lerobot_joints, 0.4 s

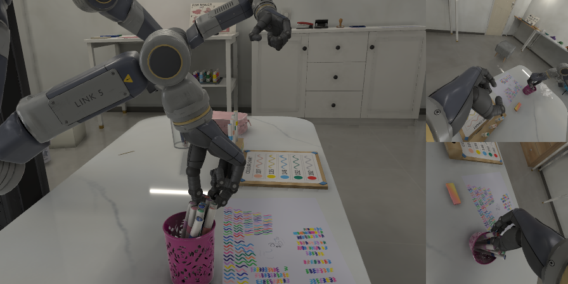R joints 59 33 -62 100 38 -93 -25, 448 -253 125, -19 -22 -96, 77 57 -28, 7, tips 15 35 125, 24 57 125, 6 58 125, -10 40 66, -22 39 59. L joints 48 61 -44 68 100 -92 9, 529 203 338, -40 -74 -55, -90 42 10, 14, tips 17 -27 106, 17 -67 107, 6 -43 74, -10 -40 66, -22 -38 59. Torso joints 378. Base. Camera 550 -766 404, -16 93 -33, 99 15 -3
{"right_j1.pos": 59.1, "right_j2.pos": 33.5, "right_j3.pos": -62.3, "right_j4.pos": 99.6, "right_j5.pos": 37.8, "right_j6.pos": -92.7, "right_j7.pos": -24.6, "right_grip.pos": 8, "right_thumb_x.pos": 15.0, "right_thumb_y.pos": 35.1, "right_thumb_z.pos": 124.6, "right_index_x.pos": 23.7, "right_index_y.pos": 57.2, "right_index_z.pos": 125.3, "right_middle_x.pos": 6.3, "right_middle_y.pos": 57.5, "right_middle_z.pos": 125.5, "right_ring_x.pos": -9.9, "right_ring_y.pos": 39.9, "right_ring_z.pos": 66.0, "right_little_x.pos": -21.6, "right_little_y.pos": 39.0, "right_little_z.pos": 59.3, "left_j1.pos": 48.2, "left_j2.pos": 60.5, "left_j3.pos": -44.5, "left_j4.pos": 68.3, "left_j5.pos": 99.9, "left_j6.pos": -91.7, "left_j7.pos": 9.1, "left_grip.pos": 14, "left_thumb_x.pos": 17.1, "left_thumb_y.pos": -26.6, "left_thumb_z.pos": 106.2, "left_index_x.pos": 17.4, "left_index_y.pos": -67.4, "left_index_z.pos": 107.4, "left_middle_x.pos": 6.4, "left_middle_y.pos": -43.2, "left_middle_z.pos": 73.8, "left_ring_x.pos": -10.0, "left_ring_y.pos": -40.2, "left_ring_z.pos": 65.8, "left_little_x.pos": -21.7, "left_little_y.pos": -38.5, "left_little_z.pos": 59.1, "t1.pos": 378.4, "forward.pos": 0.0, "left.pos": 0.0, "turn_left.pos": 0.0}

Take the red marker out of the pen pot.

{"right_j1.pos": 59.1, "right_j2.pos": 33.5, "right_j3.pos": -62.3, "right_j4.pos": 99.6, "right_j5.pos": 37.7, "right_j6.pos": -92.7, "right_j7.pos": -24.6, "right_grip.pos": 0, "right_thumb_x.pos": 16.0, "right_thumb_y.pos": 45.8, "right_thumb_z.pos": 121.7, "right_index_x.pos": 22.8, "right_index_y.pos": 54.0, "right_index_z.pos": 124.4, "right_middle_x.pos": 6.3, "right_middle_y.pos": 53.0, "right_middle_z.pos": 123.3, "right_ring_x.pos": -9.9, "right_ring_y.pos": 39.9, "right_ring_z.pos": 63.0, "right_little_x.pos": -20.6, "right_little_y.pos": 39.9, "right_little_z.pos": 57.3, "left_j1.pos": 48.2, "left_j2.pos": 60.5, "left_j3.pos": -44.5, "left_j4.pos": 68.3, "left_j5.pos": 99.9, "left_j6.pos": -91.7, "left_j7.pos": 9.1, "left_grip.pos": 15, "left_thumb_x.pos": 17.1, "left_thumb_y.pos": -26.2, "left_thumb_z.pos": 106.5, "left_index_x.pos": 17.4, "left_index_y.pos": -67.5, "left_index_z.pos": 107.3, "left_middle_x.pos": 6.4, "left_middle_y.pos": -43.7, "left_middle_z.pos": 73.2, "left_ring_x.pos": -10.0, "left_ring_y.pos": -40.2, "left_ring_z.pos": 65.9, "left_little_x.pos": -21.4, "left_little_y.pos": -38.5, "left_little_z.pos": 59.1, "t1.pos": 378.3, "forward.pos": 0.0, "left.pos": 0.0, "turn_left.pos": 0.0}
